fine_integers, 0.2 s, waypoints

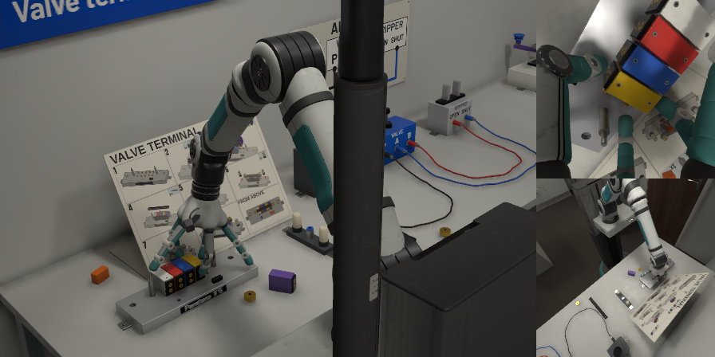R 616 -48 62, 1 23 -97, 95 -30 -6, 65, tips 0 -41 147, 105 -34 135, 25 35 147, -23 31 146, -107 -35 134. Base. Camera -527 703 935, 68 -57 -45, -66 -75 -3
61563,-4769,6191,-23859,-17457,-2101,6540,0,-4066,14654,10543,-3398,13531,2494,3461,14677,-2277,3139,14598,-10684,-3476,13436,0,0,0

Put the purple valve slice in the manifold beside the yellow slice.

61500,-4864,8391,-23854,-17460,-2101,6559,0,-4072,14652,11201,-3620,13016,2457,3377,14701,-2294,3194,14566,-11226,-3653,12994,-5,-10,-1
